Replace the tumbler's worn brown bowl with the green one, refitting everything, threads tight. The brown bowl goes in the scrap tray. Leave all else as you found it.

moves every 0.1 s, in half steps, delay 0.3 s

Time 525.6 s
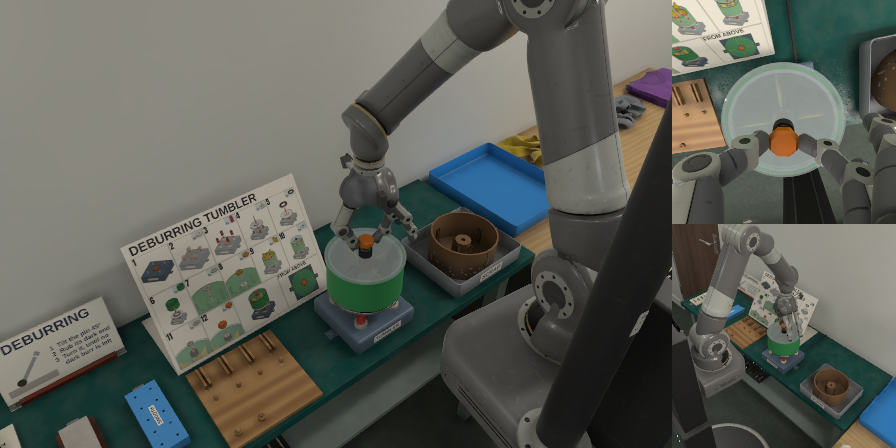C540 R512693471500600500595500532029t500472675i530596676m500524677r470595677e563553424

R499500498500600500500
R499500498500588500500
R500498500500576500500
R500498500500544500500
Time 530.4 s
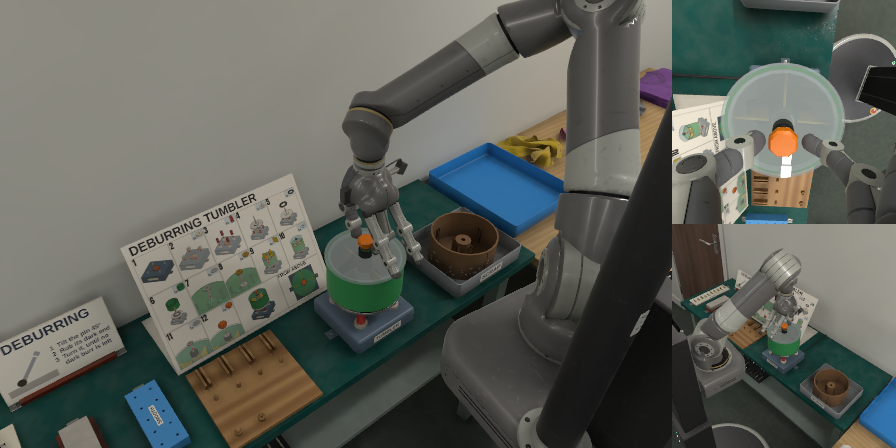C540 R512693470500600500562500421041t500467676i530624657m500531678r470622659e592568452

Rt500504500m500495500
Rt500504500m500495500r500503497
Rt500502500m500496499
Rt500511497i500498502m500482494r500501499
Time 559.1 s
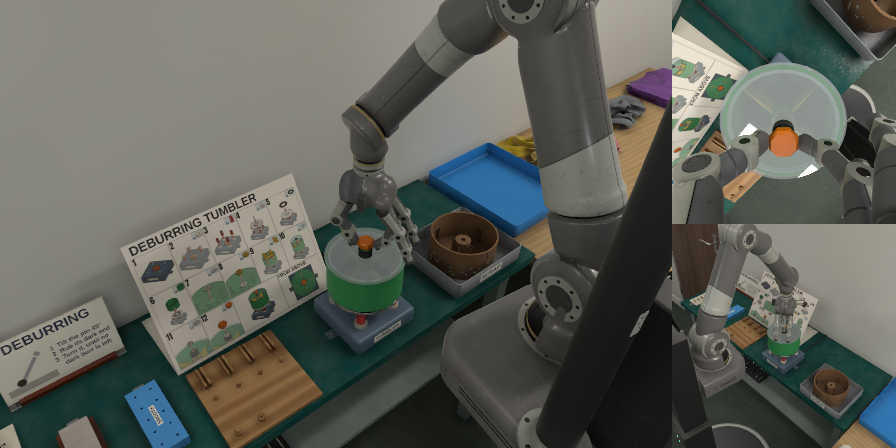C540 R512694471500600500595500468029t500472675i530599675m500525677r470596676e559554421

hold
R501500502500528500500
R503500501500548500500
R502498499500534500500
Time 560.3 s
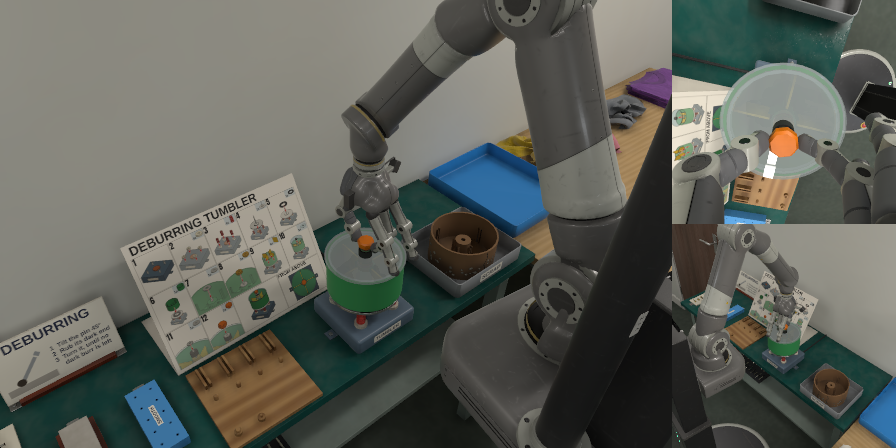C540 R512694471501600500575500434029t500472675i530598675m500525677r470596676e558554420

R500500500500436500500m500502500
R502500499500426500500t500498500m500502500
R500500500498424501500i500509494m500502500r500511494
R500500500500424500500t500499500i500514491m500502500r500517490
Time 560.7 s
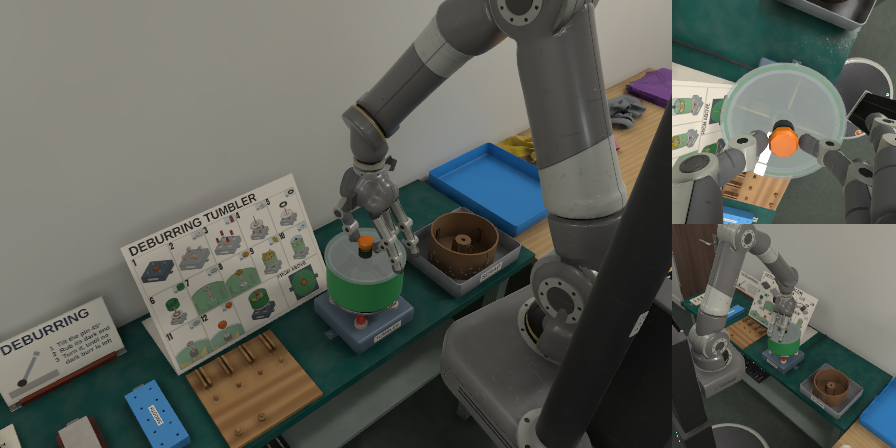C540 R512694471500600500585500447035t500469675i530599675m500528678r470596676e559553420

R501500502500428500500t500499500i500516490m500502500r500520487
R500500500500456500500i500515489r500516489
Ri500512491r500513490
Rt500499500i500509493
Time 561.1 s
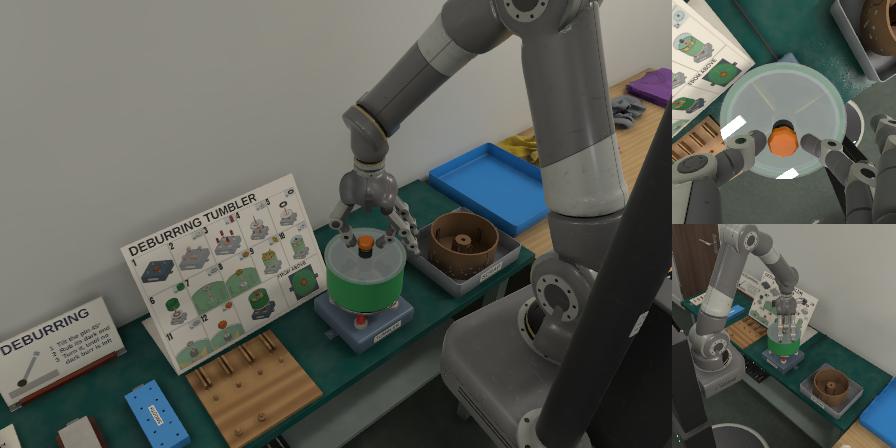C540 R512694471500600500600500503039t500468675i530606671m500530678r470604672e561554422

Rr500505496
Rt500504500i500502498m500497500
R501498502500500500500t500511500m500489500r500501499
Rt500506499i500499500m500491498r500499501
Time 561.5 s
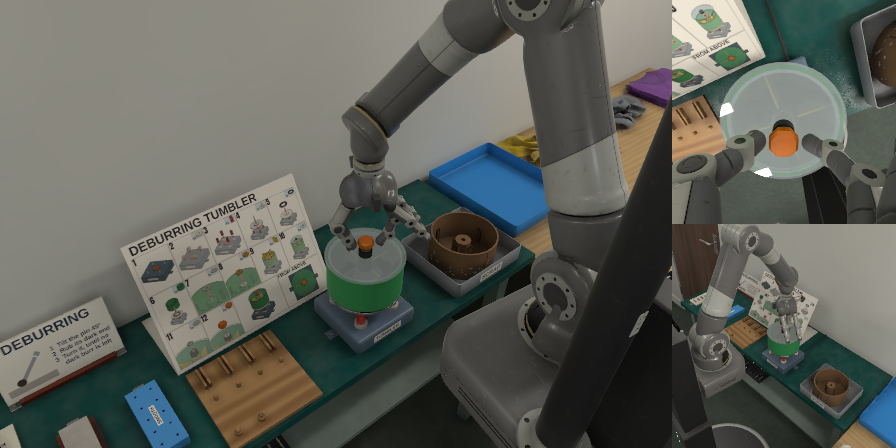C540 R512694471500600500597500522041t500467676i530623659m500531678r470622659e562554423

R502500499t500514496i500497502m500479493r500496504
Rt500522491i500495504m500467485r500493506
Rt500525490i500495504m500464483r500492506
Rt500527489i500495503m500463482r500492506
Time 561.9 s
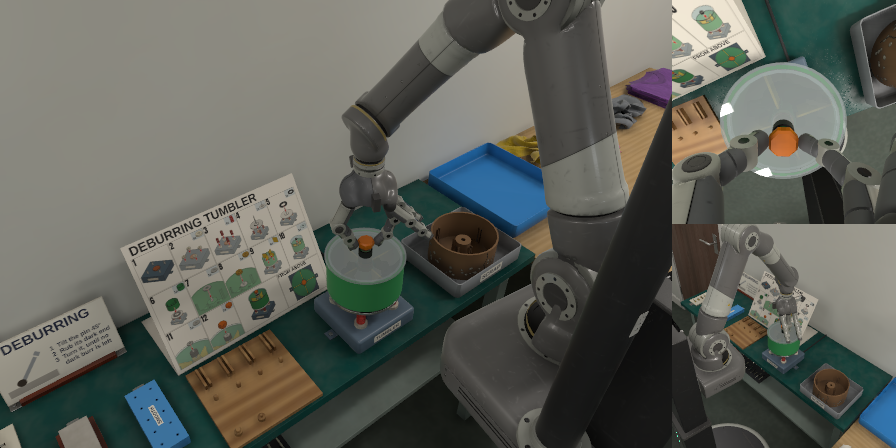C540 R512694471500600500597500522032t500471676i530622660m500526678r470624657e562554423

Ri500496503m500463483r500492506
Rr500492505
Ri500500499r500492505
Rr500492505
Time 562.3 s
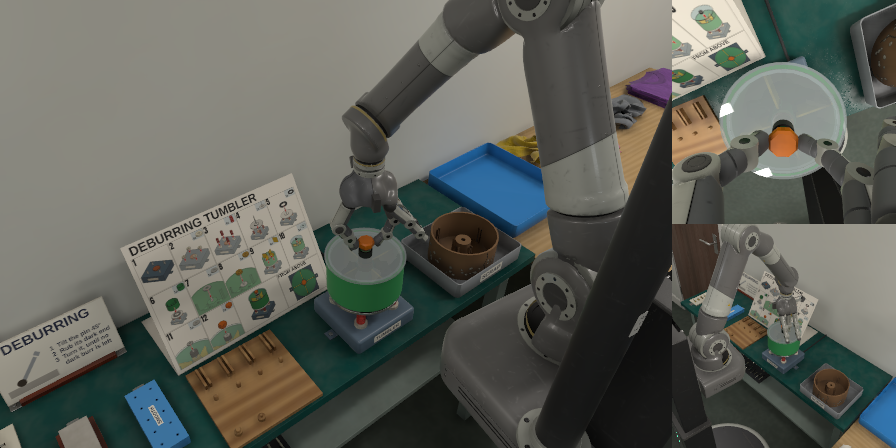C540 R512694471500600500598500522029t500472675i530611668m500524677r470616664e562554423

Ri500499500r500492505
Ri500493504r500492504
R502498499500506500500
R502498499500512500500i500492504r500496502
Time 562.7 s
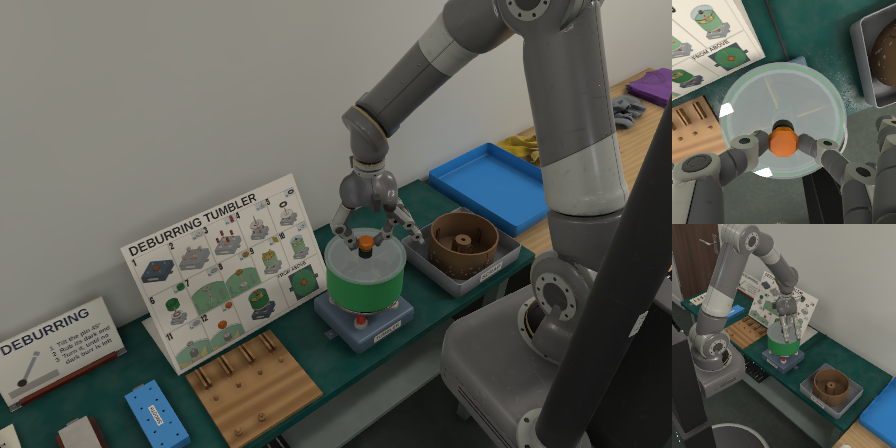C540 R512694471500600500598500522029t500472675i530607670m500524677r470606671e562554423

R503498501500518500500r500496502
R503498501500526500500i500496502
R504498500500530500500i500496502
R504498500500530500500
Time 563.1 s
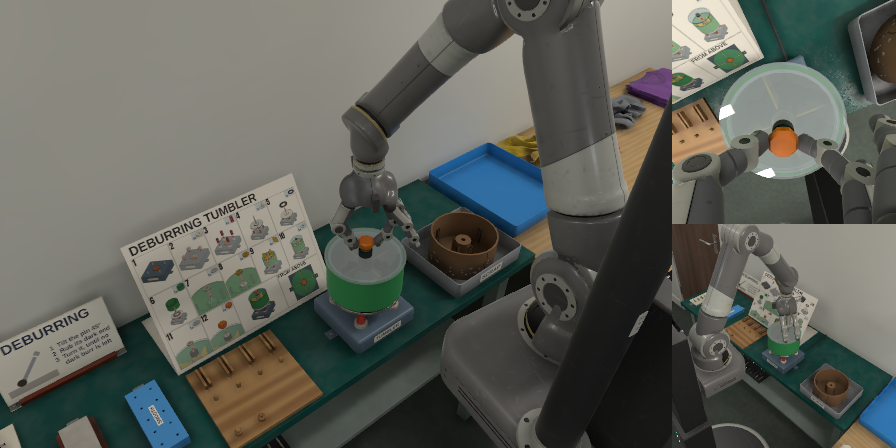C540 R512694471500600500598500518029t500472675i530601674m500524677r470598675e561554423

R504498500500520500500
hold
hold
Rt500520493m500472489
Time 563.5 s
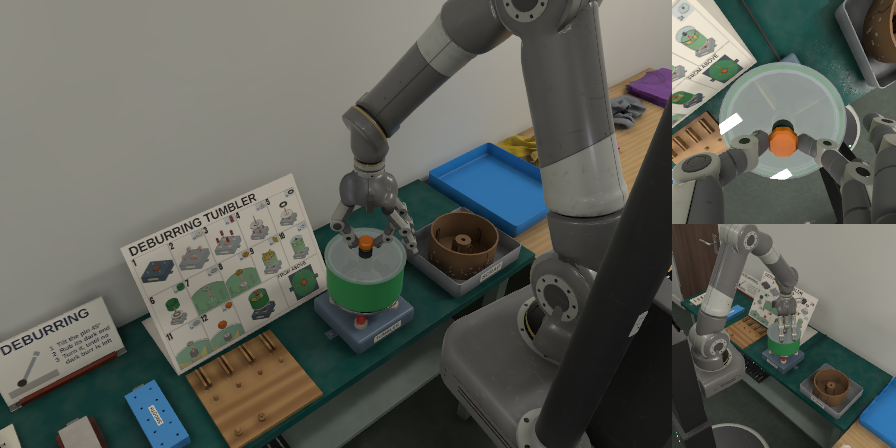C540 R512694471500600500600500499029t500472675i530596676m500524677r470595676e561554422

Rt500507498m500490497
Rt500499500m500501500
Rt500498500m500502500
R501498502500502500500t500498500m500503500
R501494502t500497500m500504500
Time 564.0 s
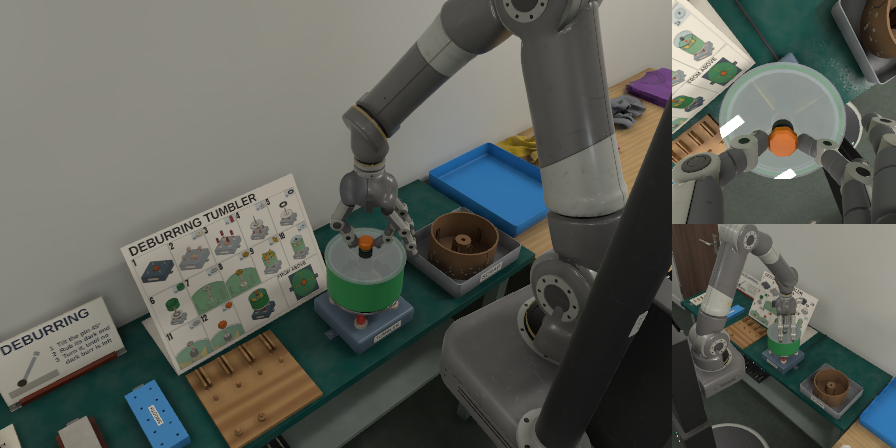C540 R513694471500600500600500497030t500471676i530595676m500524677r470595676e561553422

R501470502t500488500i500514492m500513501r500514492
R500440500t500477499i500522487m500521500r500520488
R499414498i500523485m500520500r500520487
R499402498t500488500i500515489r500515490
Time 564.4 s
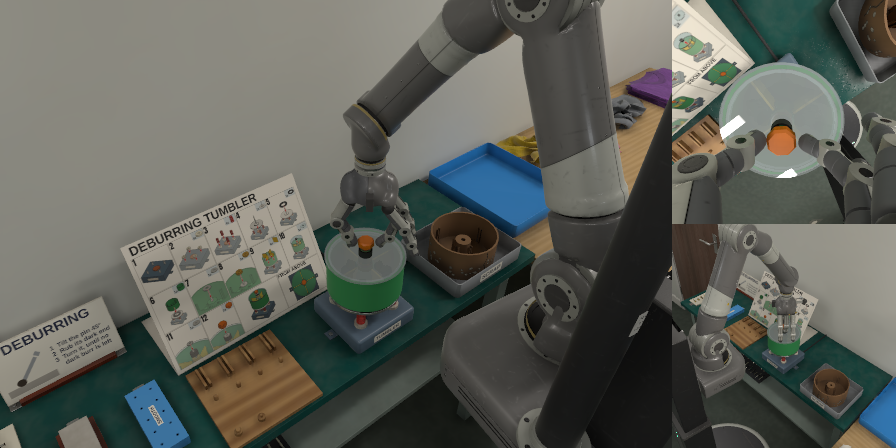C540 R513693471500600500600500496038t500467676i530595676m500528677r470595676e561553421

R500410500t500496500i500509493m500506500r500510492
R500430500i500506495r500507494
R498460501r500504496
hold
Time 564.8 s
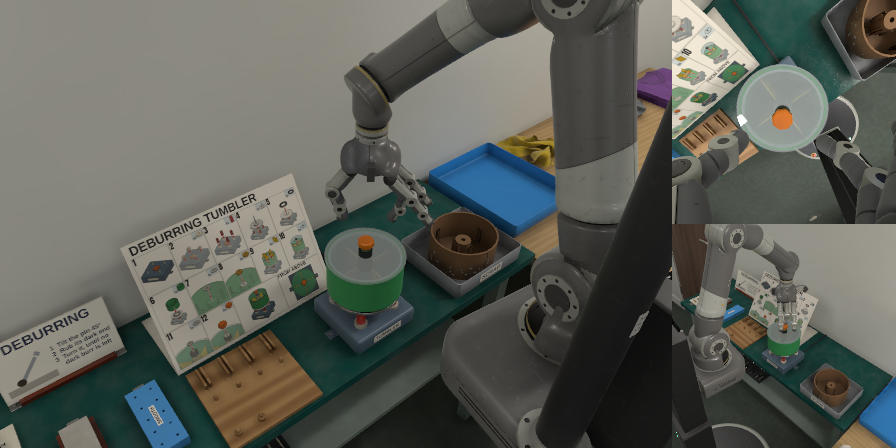C540 R513674471500600501600500496078t500447675i530620661m500549678r470619662e567549411

hold
hold
Rr500501500
hold
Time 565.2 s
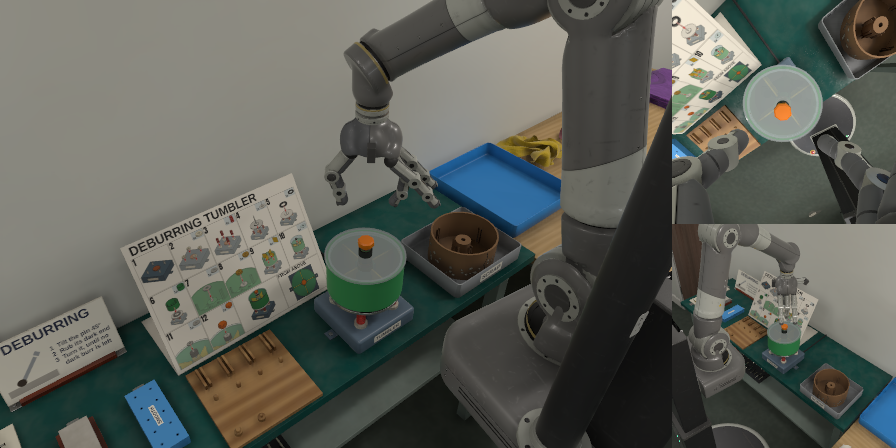C540 R513666471500600500600500496080t500447676i530624657m500550678r470624657e570547407

hold
hold
hold
hold
hold
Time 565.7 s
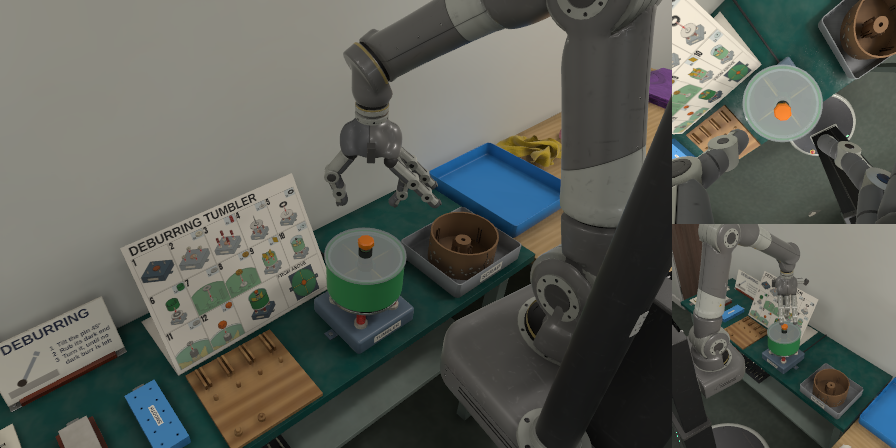C540 R513667471500600500600500496080t500447676i530624657m500550678r470625657e570547407

hold
hold
hold
hold
